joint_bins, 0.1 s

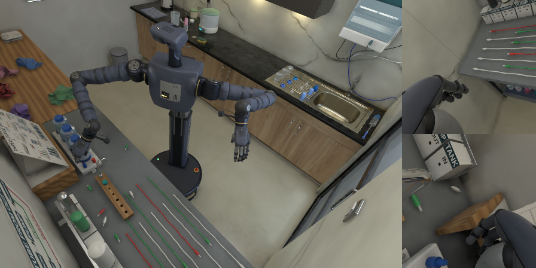R joints 65 67 -90 111 29 -68 62, 517 -385 979, -4 -32 -95, 99 -13 0, 25, tips 15 19 124, 15 75 125, 7 44 71, -10 40 62, -22 40 57. L joints 106 107 -84 137 74 -83 49, 359 429 1211, 0 0 -100, -94 -34 0, 96, tips 15 12 123, 21 -106 124, 4 -106 125, -13 -107 122, -28 -104 102. Torso joints 827. Base. Camera 1097 354 2079, -67 -10 -74, -25 96 11

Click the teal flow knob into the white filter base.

130 132 129 130 133 140 115 69 128 128 128 128 128 128 128 128 128 128 128 128 128 127 129 128 128 128 128 128 128 128 255 128 128 128 128 128 128 128 128 128 128 128 128 128 128 128 128 128 128 128
